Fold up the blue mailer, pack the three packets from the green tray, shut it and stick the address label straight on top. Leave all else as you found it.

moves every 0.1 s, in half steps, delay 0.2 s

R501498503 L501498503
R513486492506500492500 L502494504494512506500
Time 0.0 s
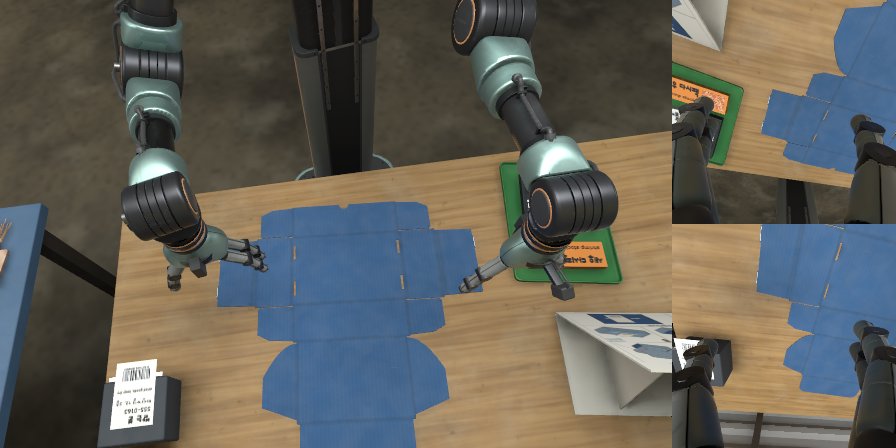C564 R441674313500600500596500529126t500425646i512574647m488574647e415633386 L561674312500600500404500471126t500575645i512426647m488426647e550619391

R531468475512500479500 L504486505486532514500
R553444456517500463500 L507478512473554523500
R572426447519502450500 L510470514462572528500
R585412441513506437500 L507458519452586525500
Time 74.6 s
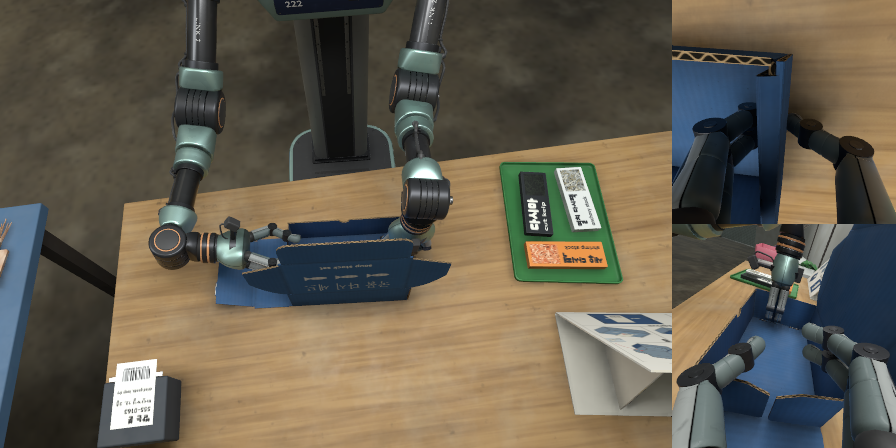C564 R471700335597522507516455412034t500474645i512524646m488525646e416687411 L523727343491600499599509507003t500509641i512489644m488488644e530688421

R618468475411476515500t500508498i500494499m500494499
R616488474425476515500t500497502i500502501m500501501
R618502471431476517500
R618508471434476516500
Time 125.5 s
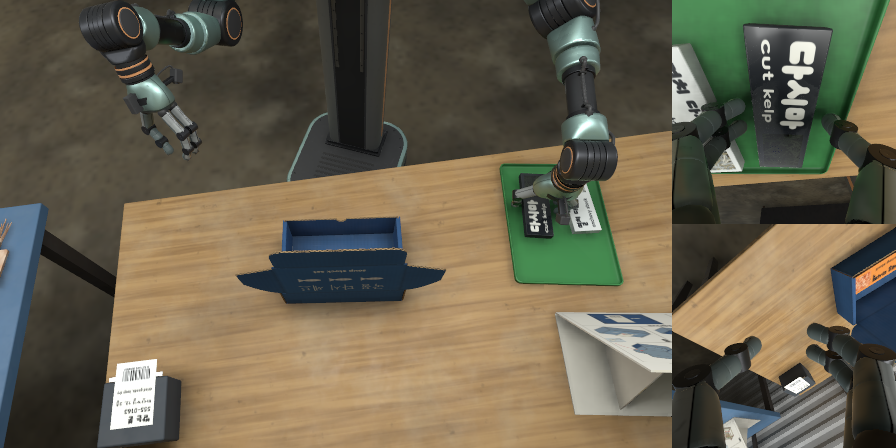C564 R412675377519591463589468467043t500469645i512530646m488529646e421670459 L600726372501598517400500508073t500546646i512455646m488455647e597651440

hold
Lt500496500i500505500m500504500
Lt500488500i500512500m500512500
L499498502t500488500i500512500m500512500
Lt500488500i500512500m500512500
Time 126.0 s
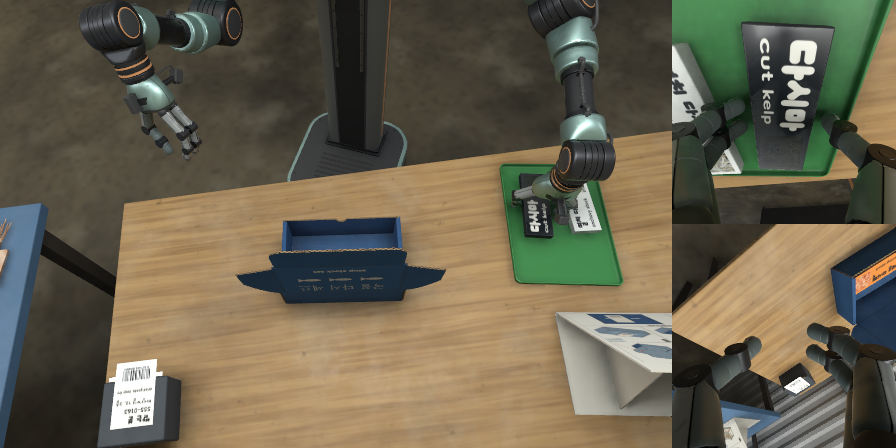C564 R412675377519591463589468467043t500469645i512530646m488529646e421670459 L600726372502598517400500508065t500542646i512458646m488459647e598651440

Lt500498500i500501500m500501500
Lt500495499i500503500m500504499
Lt500490497i500506499m500507498
Li500507499m500508498
Lt500488498i500510499m500511499
Lt500489498m500511499
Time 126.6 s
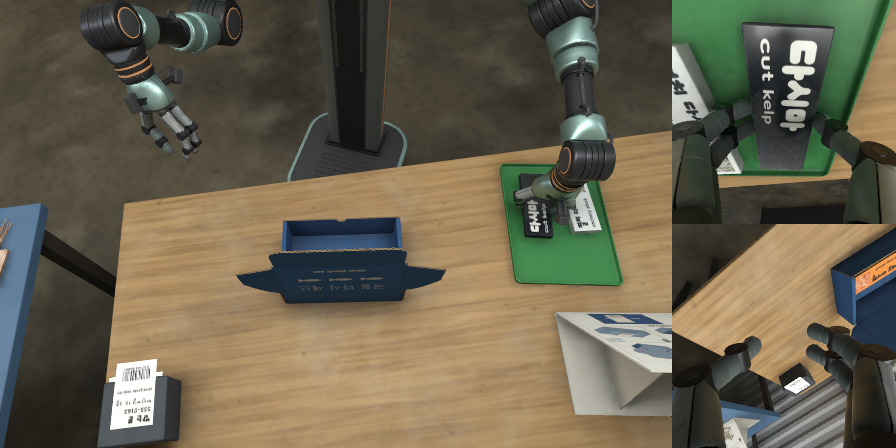C564 R412675377519591463589468467043t500469645i512530646m488529646e421670459 L600726372502598517400500508053t500535645i512464646m488465647e597651440

hold
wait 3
L496468502
L489440498499504504500
L462430482500520514500
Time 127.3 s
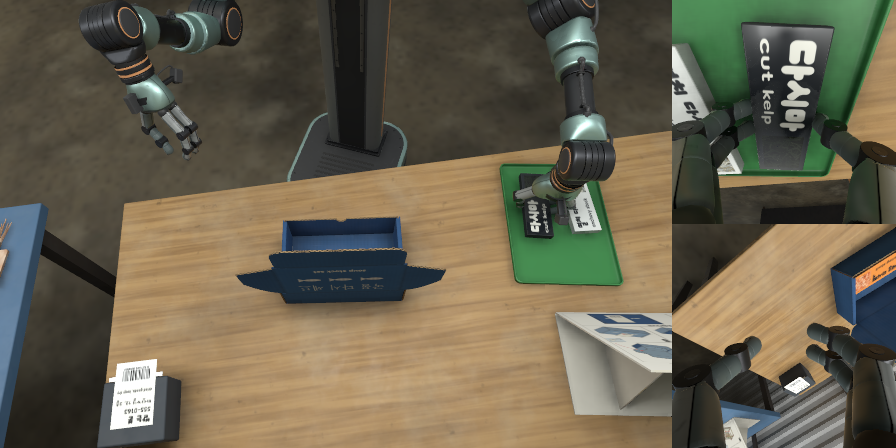C564 R412675377519591463589468467043t500469645i512530646m488529646e421670459 L600724372501598517400500508052t500535645i512465647m488465647e598650440

L425436464501536527500
L395450452499548533500
L380462449496556528500
L372470451491558521500
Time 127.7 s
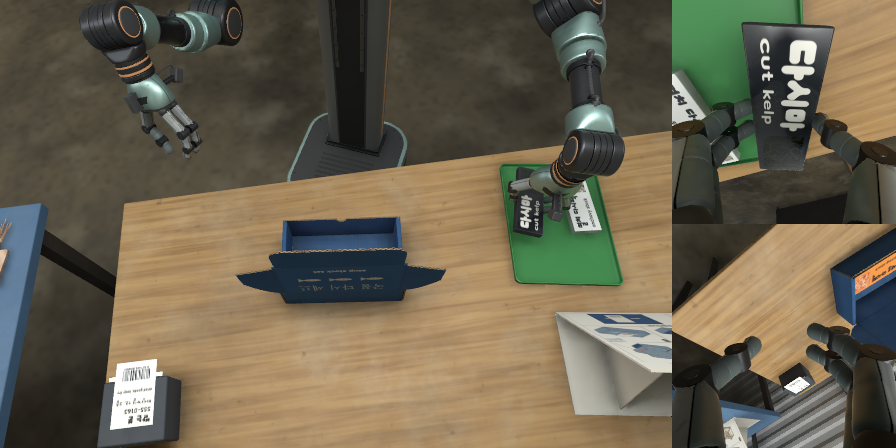C564 R412675377519591463589468467043t500469645i512530646m488529646e421670459 L586712365490598518406485530052t500535645i512465647m488465647e596650434

L371472455488558511500
L369472456485554504500
L367472454482550498500
L365472453478544493500
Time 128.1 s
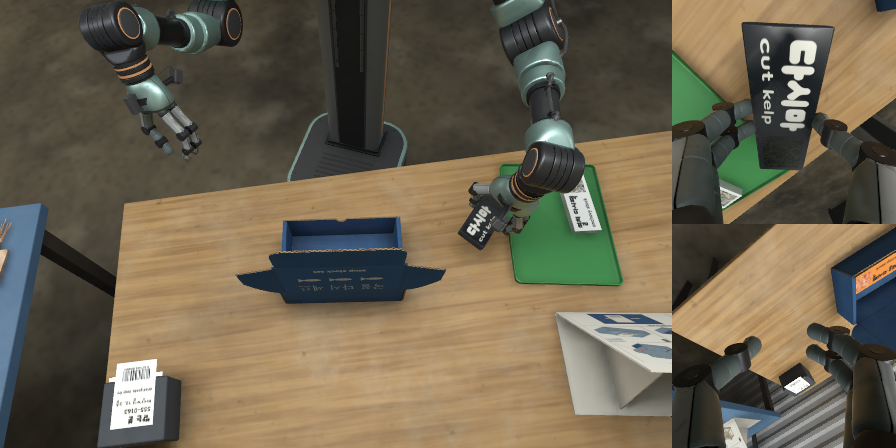C564 R412675377519591463589468467043t500469645i512530646m488529646e421670459 L560707355487598516428480566052t500535645i512465647m488465647e578659425

L369472456479540488500
L366470456478536486500
L367472457482534483500
L368478460486534481500
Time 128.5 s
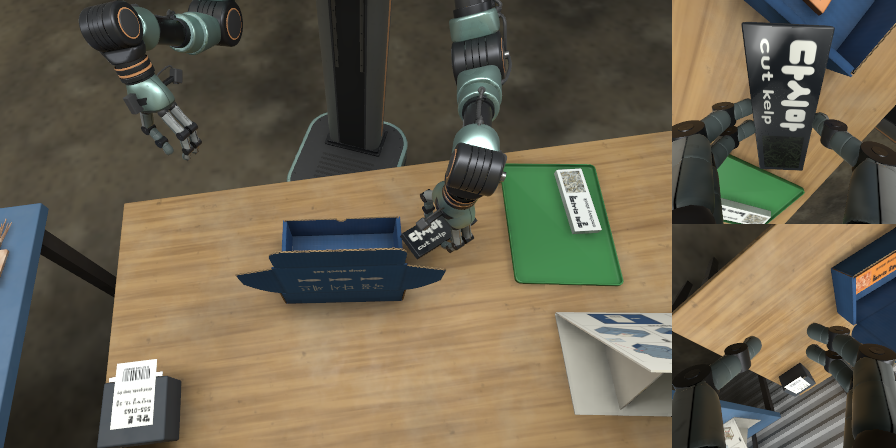C564 R412675377519591463589468467043t500469645i512530646m488529646e421670459 L533701344497600504450495586052t500535645i512465647m488465647e551664418

L367486464492536480500
L369496473499540483500
L379506484507542483500
L399510493509540487500
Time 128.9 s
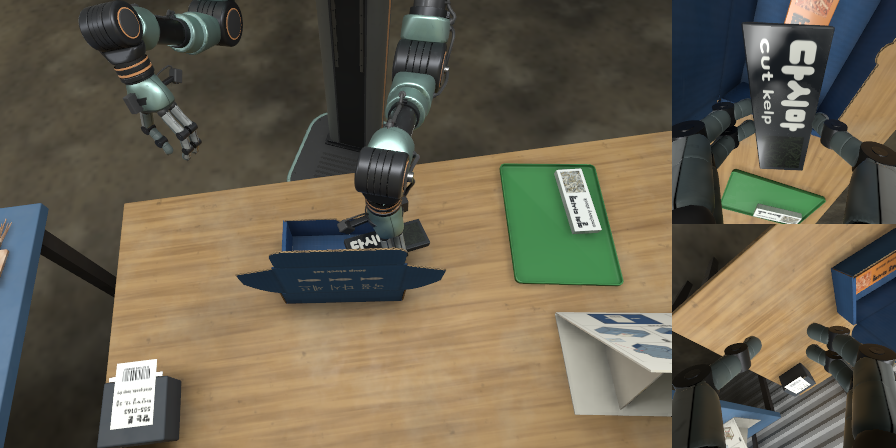C564 R412675377519591463589468467043t500469645i512530646m488529646e421670459 L506699337510600498474505596052t500535645i512465647m488465647e523658412

L428510500508532491500
L464506503503518495500
L491502503501506498500
hold
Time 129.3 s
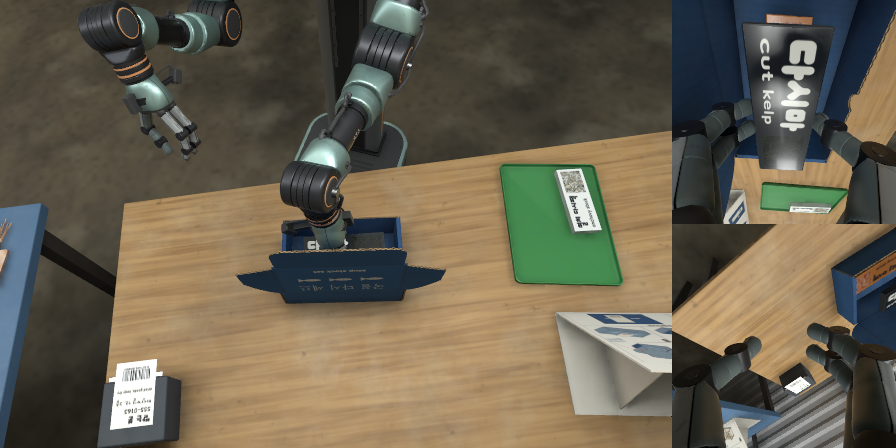C564 R411675377519591463589468467043t500469645i512530646m488529646e421670459 L490701335517598500497500600052t500535645i512465647m488465647e511649409

hold
hold
hold
hold
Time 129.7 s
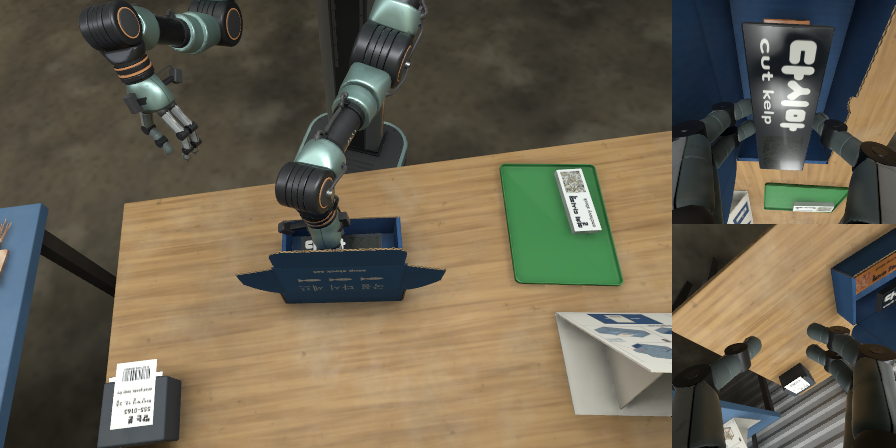C564 R412675377519591463589468467043t500469645i512530646m488529646e421670460 L490701335517598501497500600052t500535645i512465647m488465647e511649409

L503498502
hold
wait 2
L501526503
L501556503
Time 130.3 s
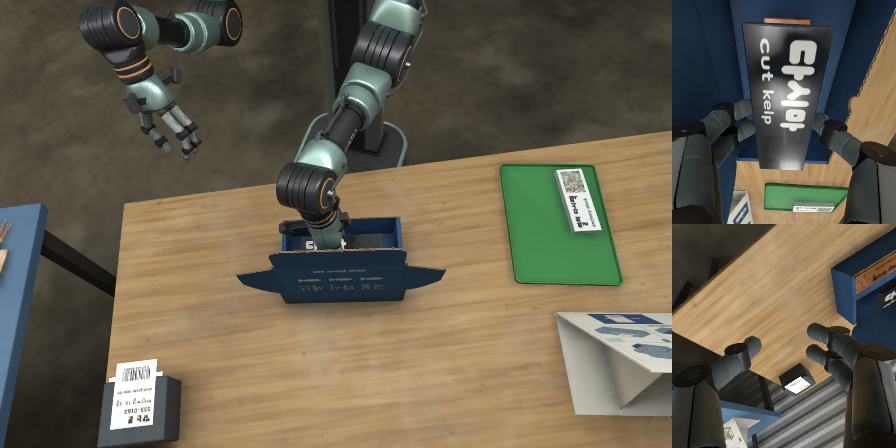C564 R412675377519591463589468467043t500469645i512530646m488529646e421670459 L491702335517599501497500600052t500535645i512465647m488465647e511649409

L502576504
L502576501
L501566503
L501544503
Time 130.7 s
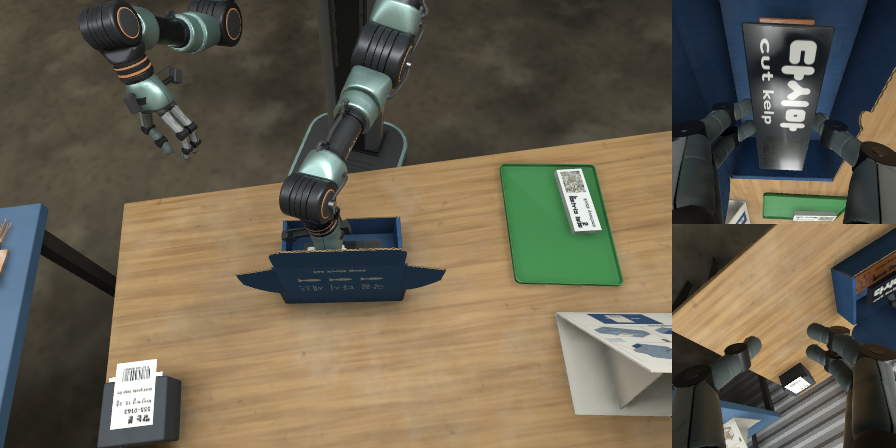C564 R412675377519591463589468467043t500469645i512530646m488529646e421670459 L491713335517598501497500600052t500535645i512465647m488465647e511648408

L501520503
hold
hold
hold
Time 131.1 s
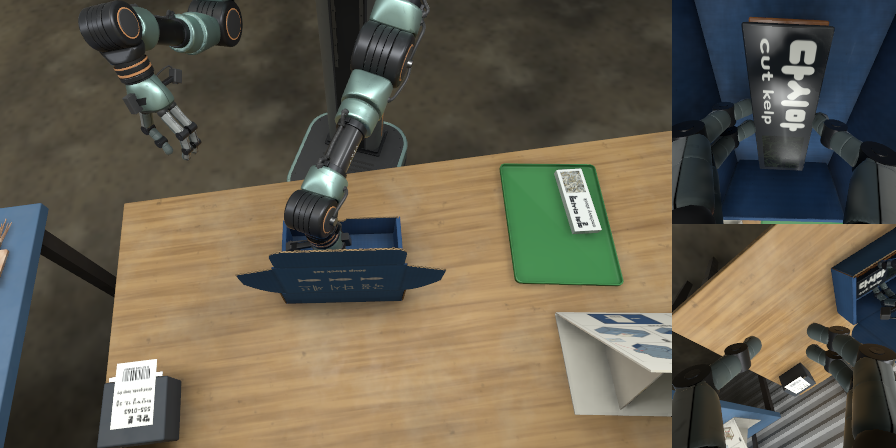C564 R412675377519591463589468467043t500469645i512530646m488529646e421670459 L490722335517598501497500600052t500535645i512465647m488465647e511646406

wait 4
Lt500495499i500505499m500505499
Lt500499500i500501500m500501500
Lt500501500i500498500m500498500
Lt500502500i500497500m500497500
Lt500503500i500496500m500496500
Lt500508500i500492500m500493500
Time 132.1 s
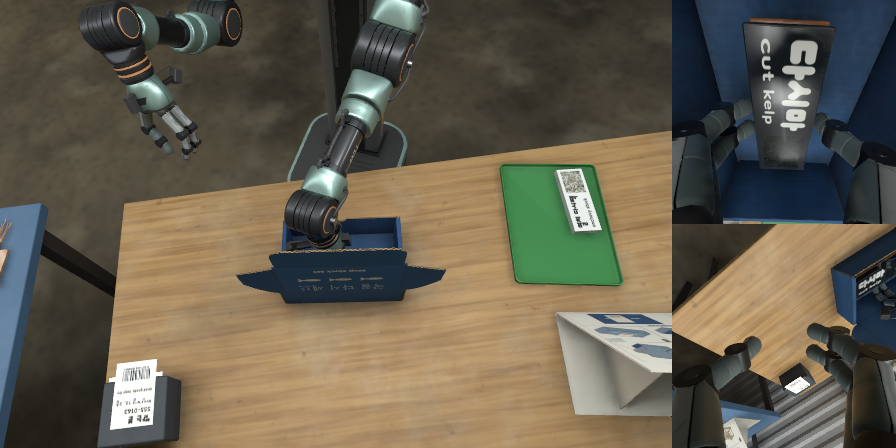C564 R412675377519591463589468467043t500469645i512530646m488529646e421670459 L490722335517599501497500600056t500537645i512463647m488464647e511646407

Lt500508500m500493500
hold
hold
hold
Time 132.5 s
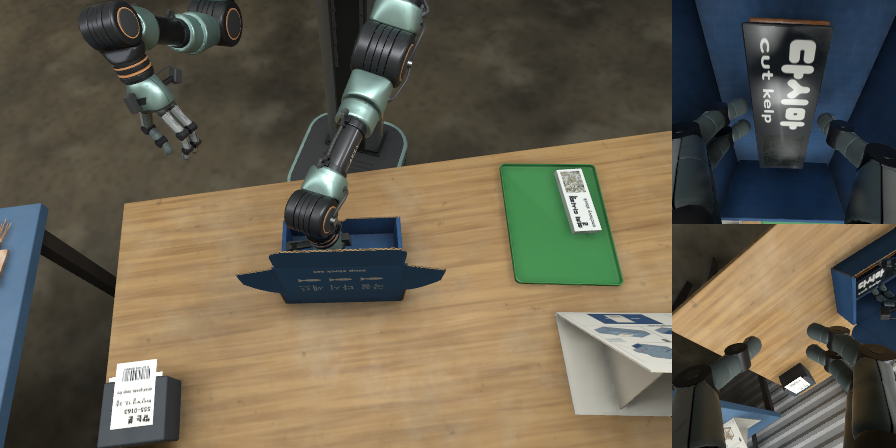C564 R412675377519591463589468467043t500469645i512530646m488529646e421670459 L490722335517599501497500600070t500544645i512456647m488457647e511646407

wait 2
L502480504
L502452504
L506422506502498501500
L512404508502494504500
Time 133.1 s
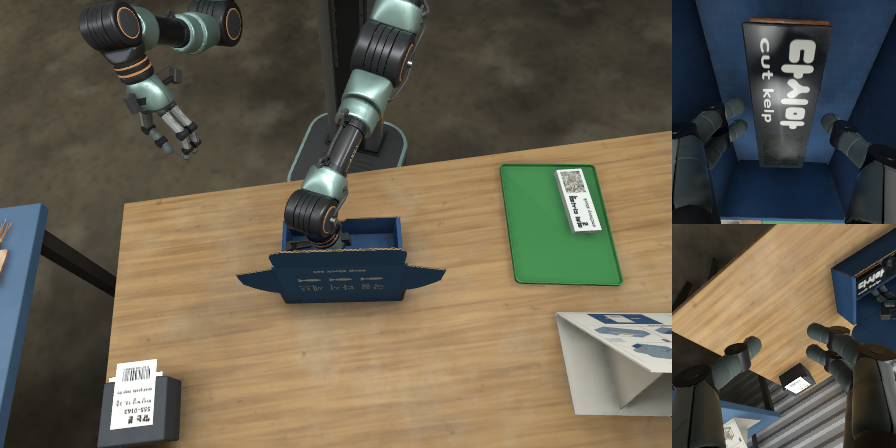C564 R412675377519591463589468467043t500469645i512530646m488529646e421670459 L491720335517599501497500600073t500546645i512455647m488456647e511648408

L540412512509478516500
L579440519518454531500
L614468523525438541500
L635484525524440543500
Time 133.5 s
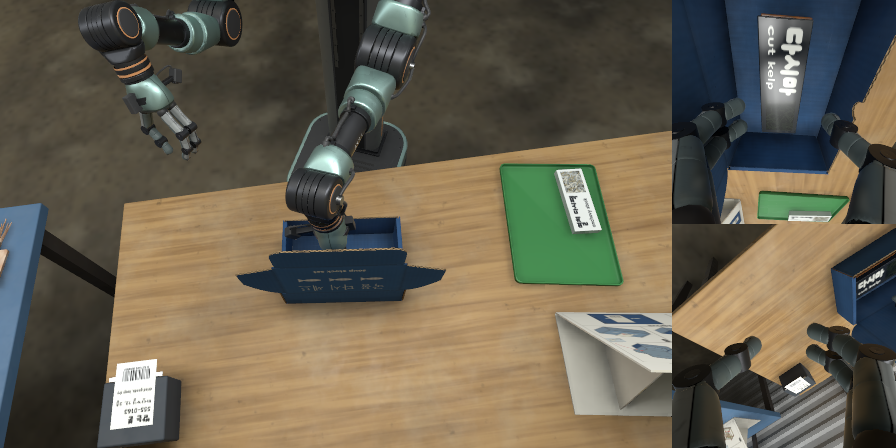C564 R411675377519591462589467467043t500469645i512530646m488529646e421670459 L495702337509599506486496599073t500546645i512455647m488456647e520653408

L646488526520446538500
L651492533519454529500
L642494540517464521500
L638498546517470514500
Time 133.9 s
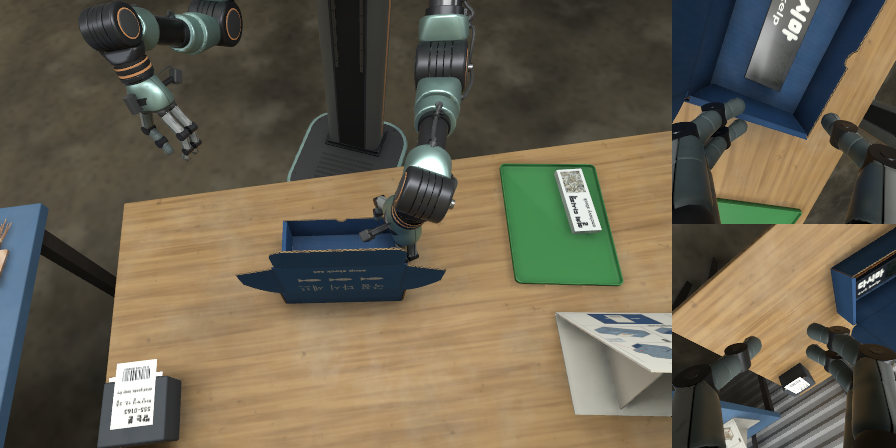C564 R412675377519591463589468467043t500469645i512530646m488529646e421670459 L522699342477596518453473584073t500546645i512455647m488456647e551658410

L633502550517474507500
L634504556519474501500
L634506556519474496500
L633508550516472491500
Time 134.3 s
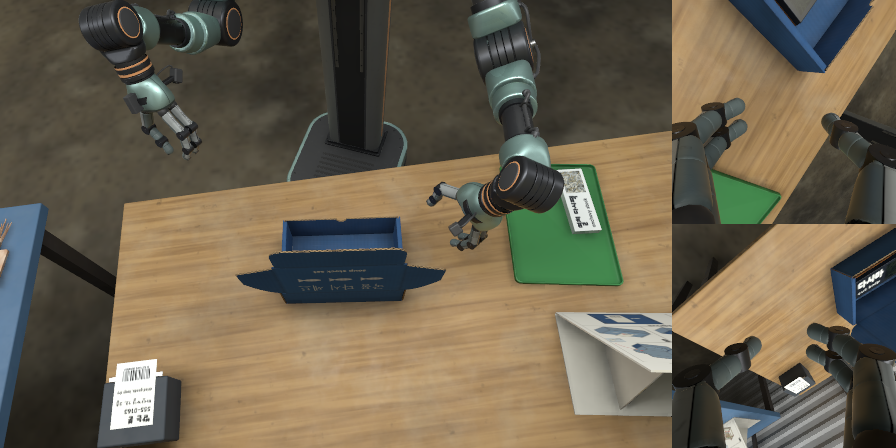C564 R412675377519591463589468467043t500469645i512530646m488529646e421670459 L550699352465591523439459568073t500546645i512455647m488456647e577655419

L633510546513468487500
L635512540508464481500
L634514534505460474500
L633516531504458469500
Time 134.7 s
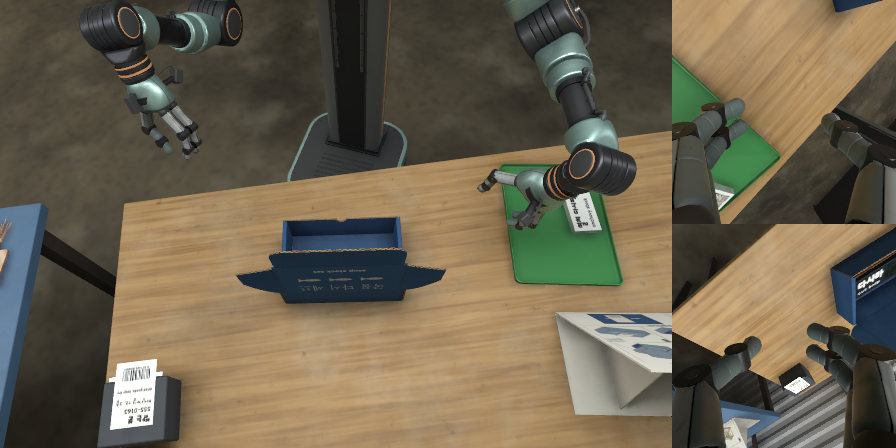C564 R412675377519591463589468467043t500469645i512530646m488529646e421670459 L578702361466591525424458549073t500546645i512455647m488456647e594646428

L633516531503454463500
L628514532503452459500
L613510532502452458500
L589508528501460462500
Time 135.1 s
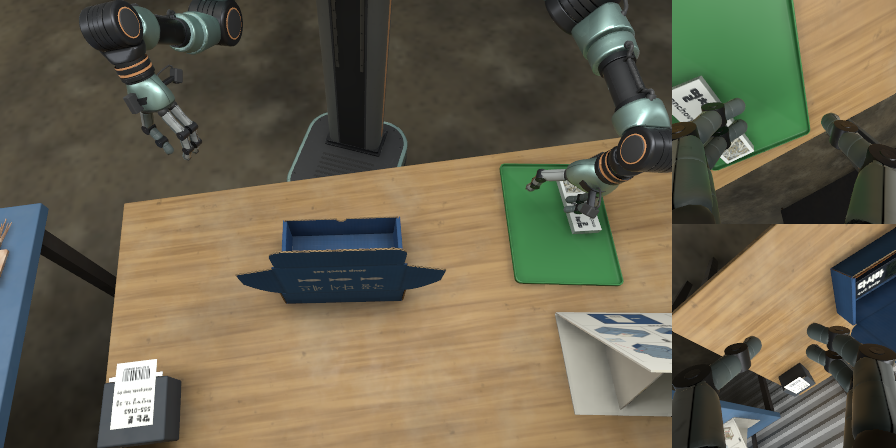C564 R412675377519591463589468467043t500469645i512530646m488529646e420670459 L606706367480596519405476521073t500546645i512455647m488456647e604638435

L563506521500470471500
L531502511500484486500
hold
hold
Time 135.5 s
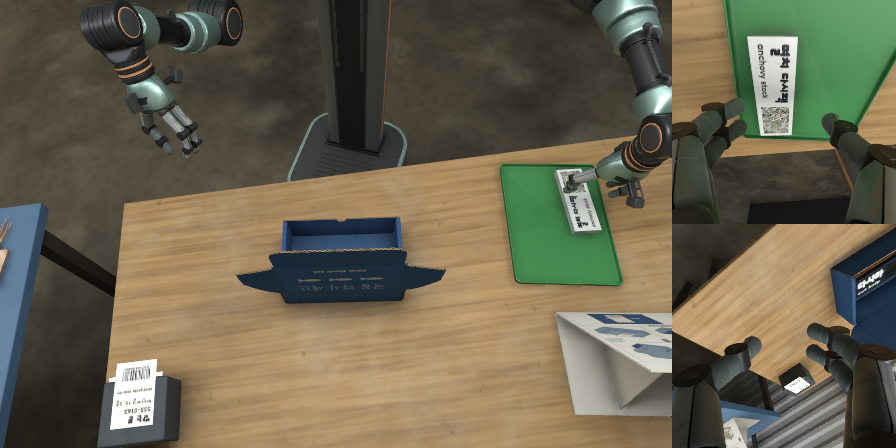C564 R412675377519591463589468467043t500469645i512530646m488529646e420670459 L624708372498598517400499495073t500546645i512455647m488456647e608633438

hold
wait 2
L495496504
hold
hold
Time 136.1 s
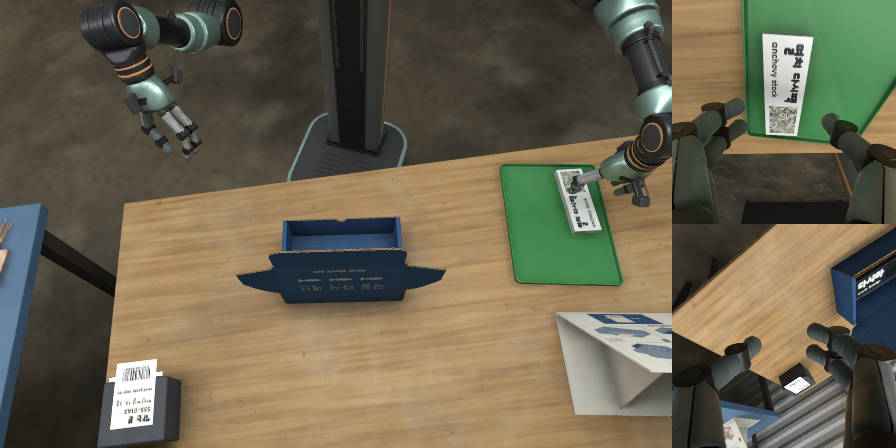C564 R412675377519591463589468467043t500469645i512530646m488529646e420670459 L624708372499598517400500494073t500546645i512455647m488456647e608633438

L498498503
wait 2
L498514506
L499540512
L499560516
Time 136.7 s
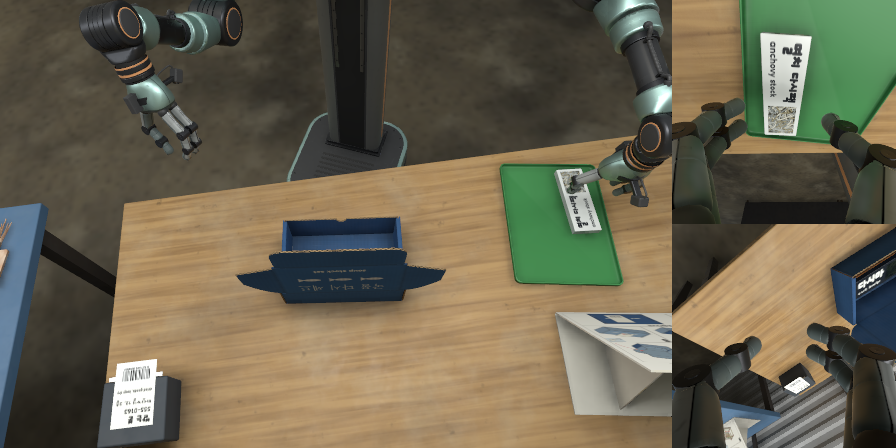C564 R412675377519591463589468467043t500469645i512530646m488529646e420670459 L624708372499598517400500494073t500546645i512455647m488456647e608634438

L498564518
L497558515498502499500
L498550513
L499530509
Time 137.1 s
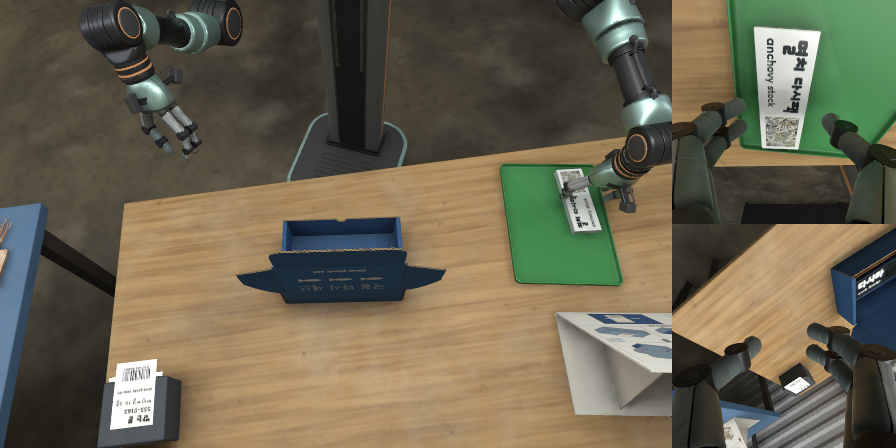C564 R412675377519591463589468467043t500469645i512530646m488529646e420670459 L624720375498598518400500494073t500546645i512455647m488456647e604642439

hold
hold
hold
hold
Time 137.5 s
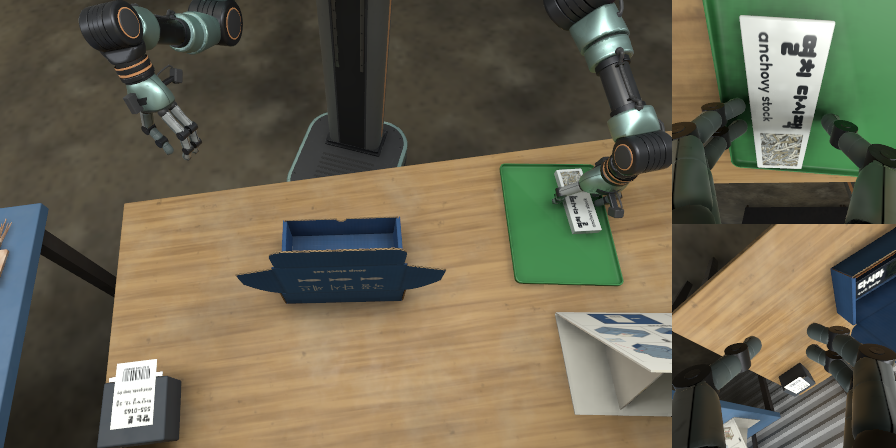C564 R412675377519591463589468467043t500469645i512530646m488529646e420670459 L623726376499599517400500495073t500546645i512455647m488456647e602644439

Lt500498500i500502500m500501500
Lt500489500i500510500m500510500
Lt500488500i500512500m500512500
Lt500488500i500512500m500512500
Lt500499500i500501500m500501500
Lt500497499i500501500m500502499
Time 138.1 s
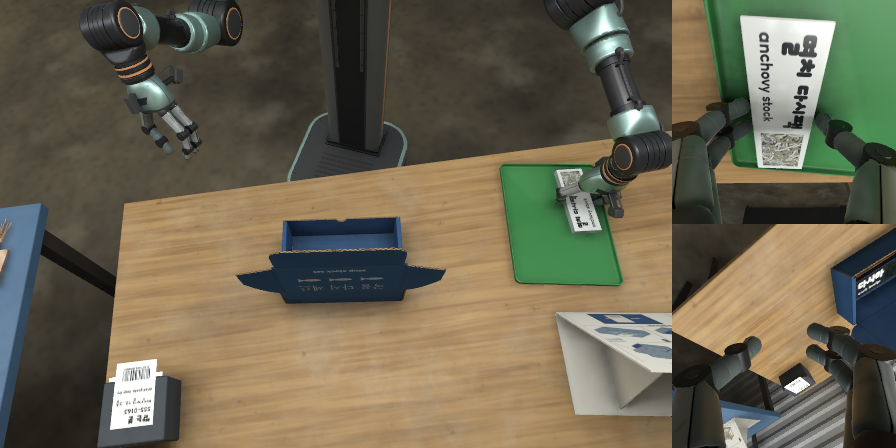C564 R412675377519591463589468467043t500469645i512530646m488529646e421670459 L624726376499599517400500495055t500536645i512463647m488464647e602644439

Lt500492498i500504499m500505498
Lt500490498i500507499m500507498
Lt500488498i500509499m500510499
Li500509499
hold
Li500509499
L499498502
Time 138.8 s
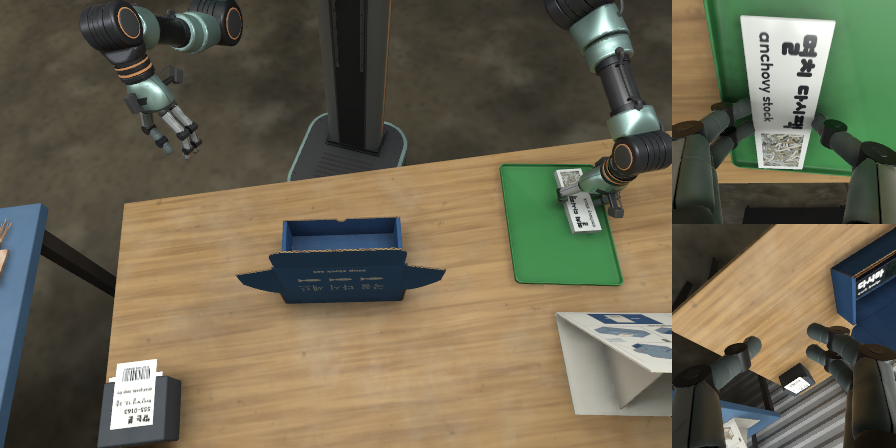C564 R412675377519591463589468467043t500469645i512530646m488529646e421670459 L623726376499599517400500495053t500534645i512464646m488465647e602644439

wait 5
L499498502
hold
hold
L497468501
L489438495499504504500
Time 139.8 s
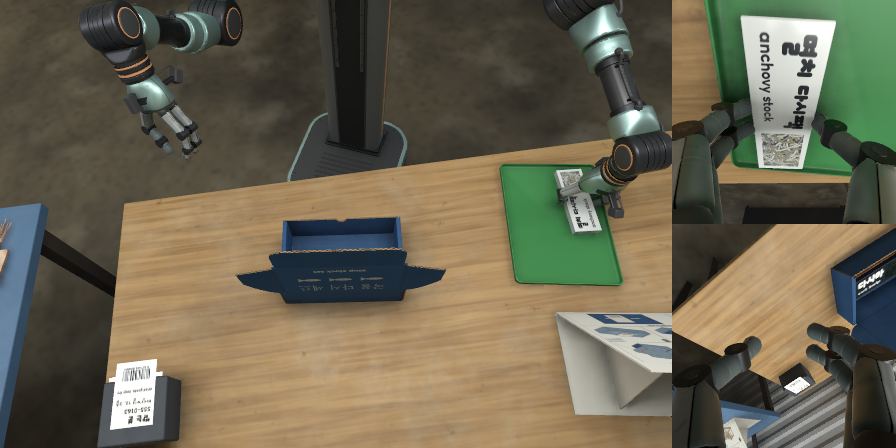C564 R412675377519591463589468467043t500469645i512530646m488529646e421670459 L624726375499599517400500494053t500535645i512464646m488465647e602644438

L455424477498516513500
L414436459498528525500
L385448449496540528500
L367460447497552527500
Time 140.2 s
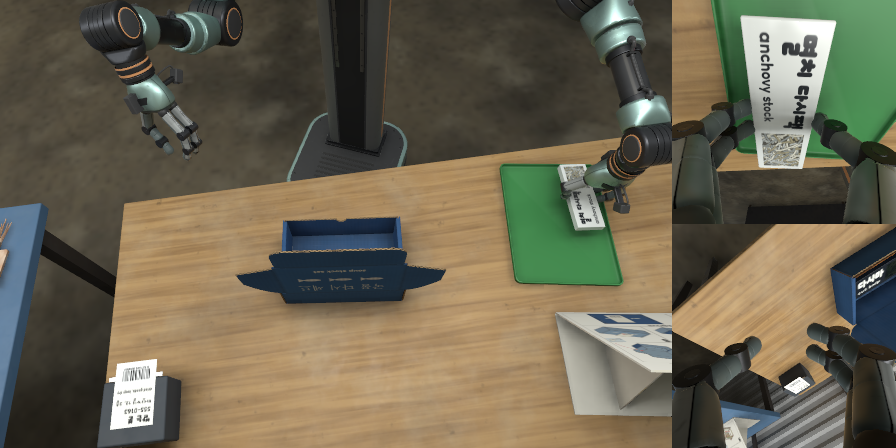C564 R412675377519591462589468467043t500469645i512530646m488529646e420670459 L618716372494598516400494502053t500535645i512464646m488465647e605639438

L362468454495558518500
L360470457492560512500
L361470463489560505500
L359468463486560500500
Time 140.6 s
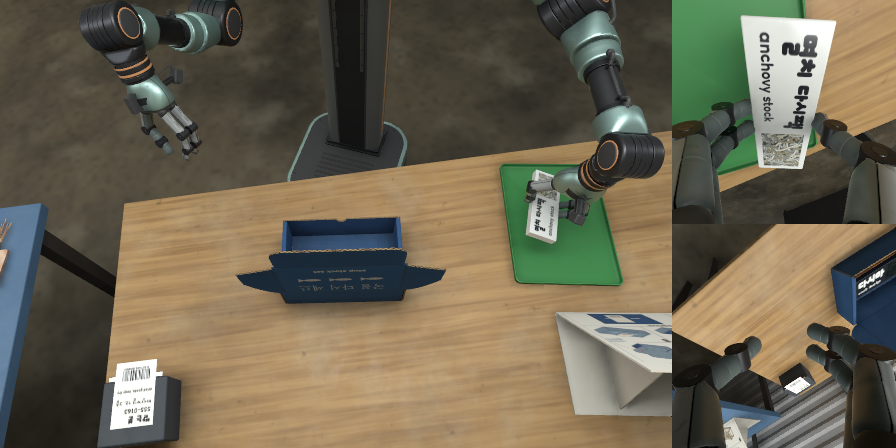C564 R412675377519591463589468467043t500469645i512530646m488529646e421670459 L590708361485597518410479538053t500535645i512464646m488465647e594648430

L362468458482556495500
L360470454480552494500
L364472452479544491500
L365474451479538491500
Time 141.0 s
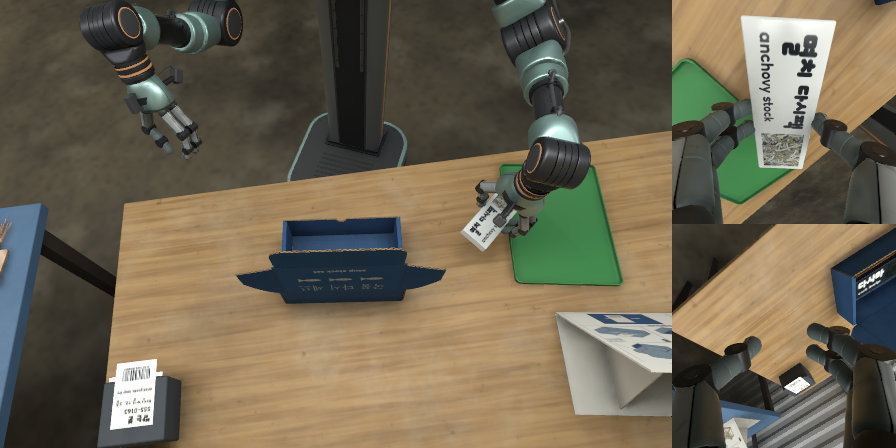C564 R412675377519591463589468467043t500469645i512530646m488529646e421670459 L562702352492599512434486574053t500535645i512465646m488465647e574659422

L361478453483534489500
L358486460489532488500
L357494469496534488500
L355502475502536487500
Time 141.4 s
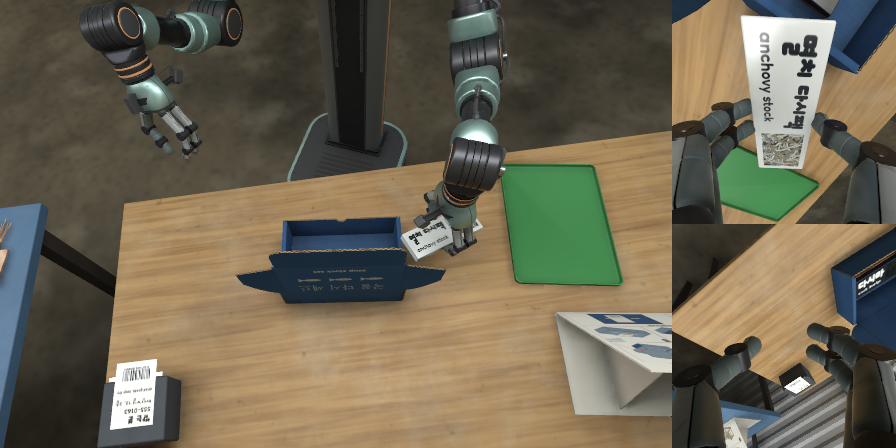C564 R412675377519591463589468467043t500469645i512530646m488529646e421670459 L533698341501600500456500590053t500535645i512465646m488465647e546663415

L356510481504538483500
L368514489504538483500
L391514497504534486500
L424510502504526491500
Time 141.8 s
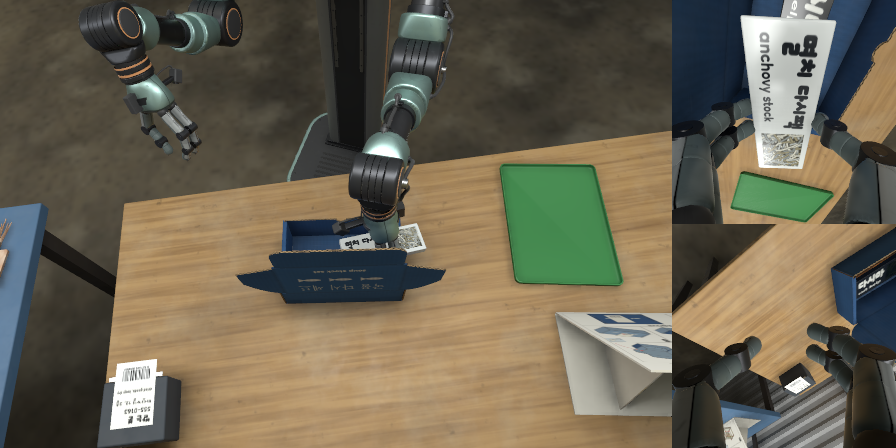C564 R412675377519591463589468467043t500469645i512530646m488529646e421670459 L504699336511599501481502598053t500535645i512465646m488465647e519654410

L462506503501514496500
hold
L501498503
hold
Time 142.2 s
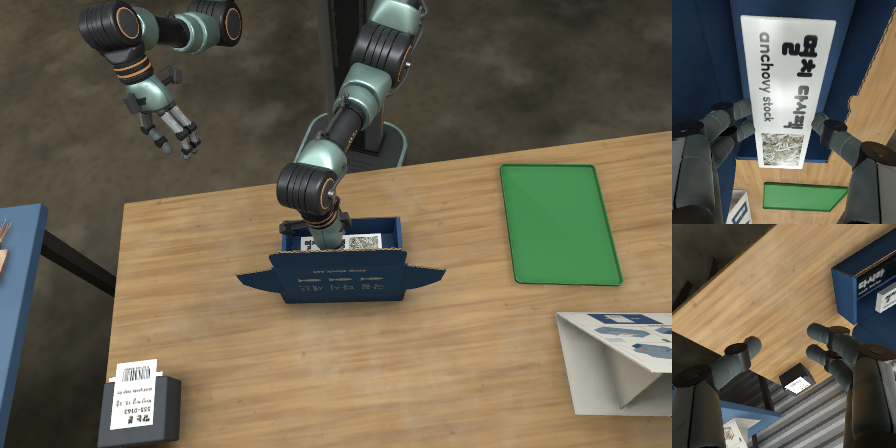C564 R412675377519591463589468467043t500469645i512530646m488529646e421670459 L490701335518598501497500600053t500535645i512465646m488465647e511649409

hold
hold
L503498502
hold
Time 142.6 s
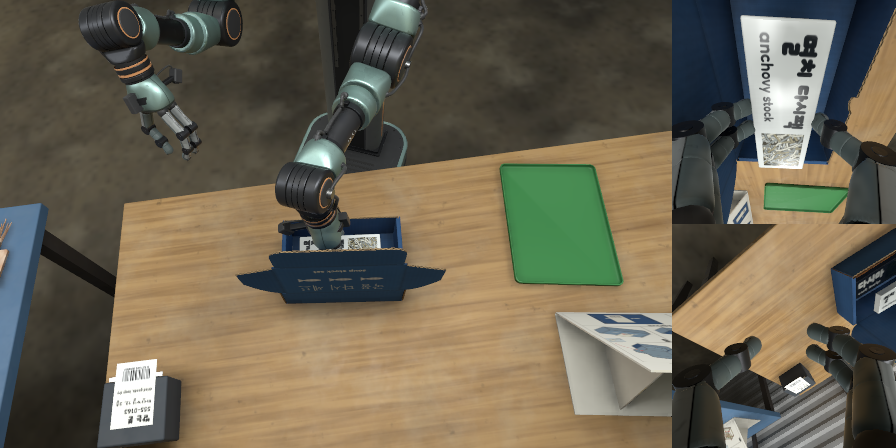C564 R412675377519591463589468467043t500469645i512530646m488529646e421670459 L490701335517598500497500600053t500535645i512465646m488465647e511649409

hold
hold
L501522503
L501546503
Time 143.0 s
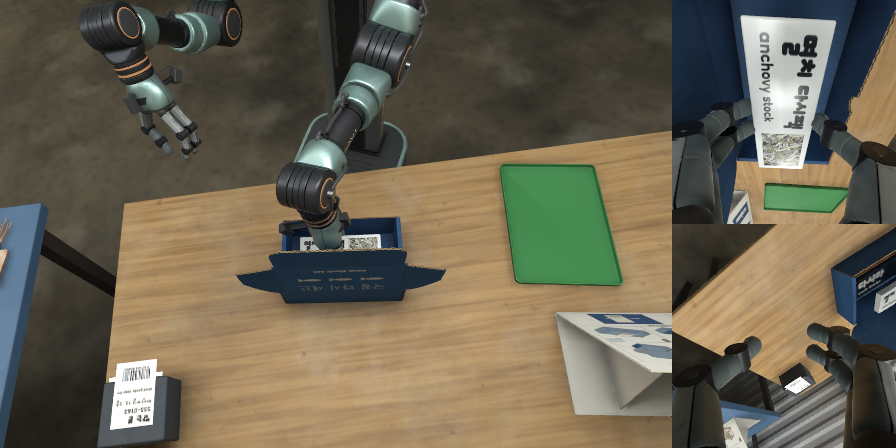C564 R412675377519591463589468467043t500469645i512530646m488529646e421670459 L490702335517599500497500600053t500535645i512465646m488465647e511649409

L502562504
L502560501
L501552503
L501534503
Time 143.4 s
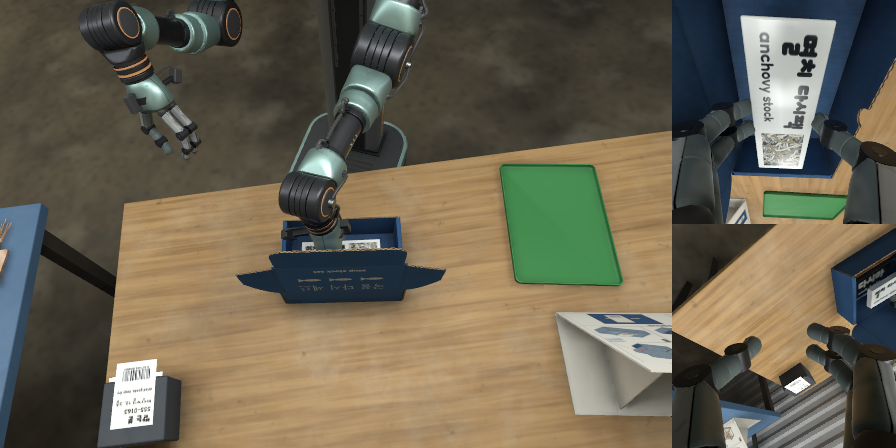C564 R412675377519591463589468467043t500469645i512530646m488529646e421670459 L491711335517598501497500600053t500535645i512465646m488465647e511649408

L502516504
hold
hold
hold
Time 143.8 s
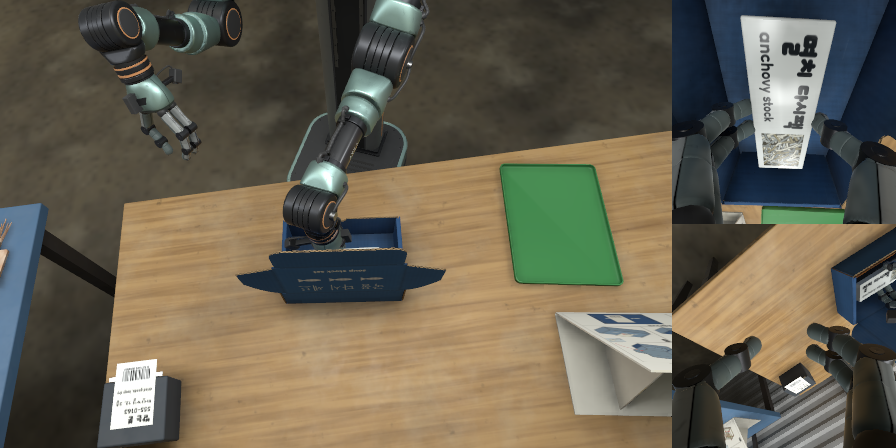C564 R412675377519591463589468467043t500469645i512530646m488529646e421670459 L491718335517598501497500600053t500535645i512465646m488465647e511648408

Lt500492499i500507499m500507499
Lt500497500i500502500m500502500
Lt500501500i500499500m500499500
Lt500502500i500498500m500498500
Lt500503500i500497500m500497500
Lt500504500i500496500m500496500
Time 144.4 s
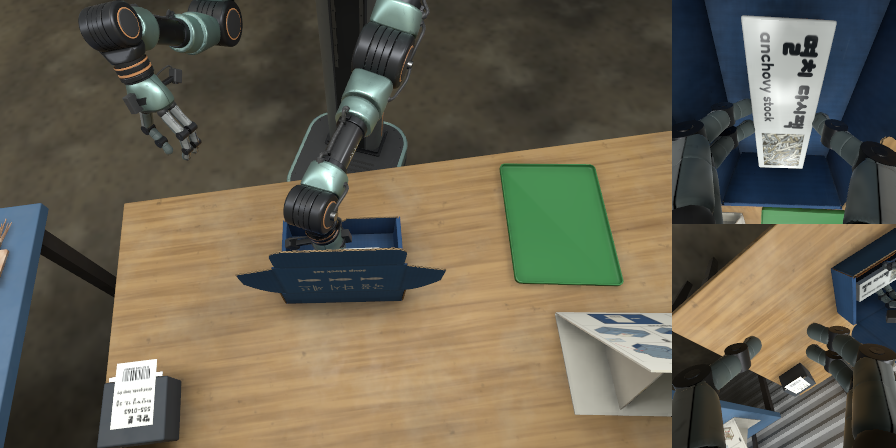C564 R412675377519591463589468467043t500469645i512530646m488529646e421670459 L491718335517599500497500600057t500537645i512463647m488463647e512648408

Lt500507500i500494500m500494500
Li500496500
Lm500497500
hold
hold
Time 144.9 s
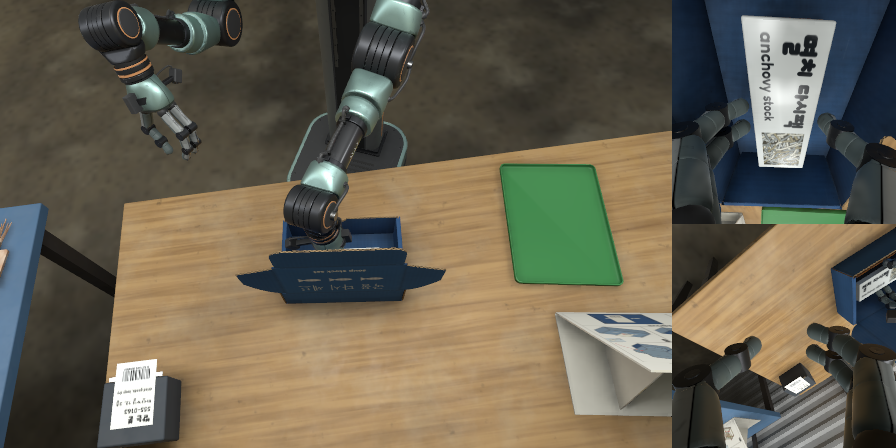C564 R412675377519591463589468467043t500469645i512530646m488529646e421670459 L491718335517599500497500600069t500544645i512458647m488457647e512648408

hold
L501494503
L501478503
L501458503500502500500
L501442506499510504500
L500434507499520512500
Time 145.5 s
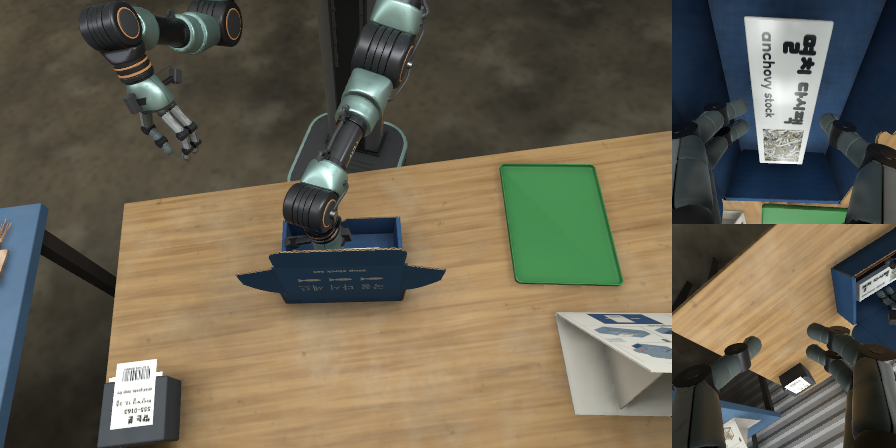C564 R412675377519591463589468467043t500469645i512530646m488529646e421670459 L491714335517599500497500600069t500544645i512458647m488457647e511649409

L502440511494534523500
L502452516491548532500
L502470526483558539500
L501480532477564545500
